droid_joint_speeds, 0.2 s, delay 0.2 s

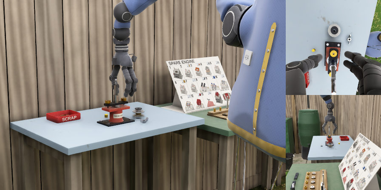R joints 11 125 -50 107 -46 25 -19, 361 -854 940, -1 3 -100, -44 90 3, 65, tips 0 -44 176, 15 43 178, -15 43 178. Torso joints 648. Base. Camera 773 1176 1322, -24 -95 -19, -97 24 1

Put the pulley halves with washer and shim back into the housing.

[0.06, -0.02, -0.42, -0.05, 0.27, -0.06, -0.16, 0.57, 0.000, 0.000, 0.000, 0.000, 0.000, 0.000, 0.000, 0.000, 0.000, 0.002, 0.000, 0.000, 0.00]
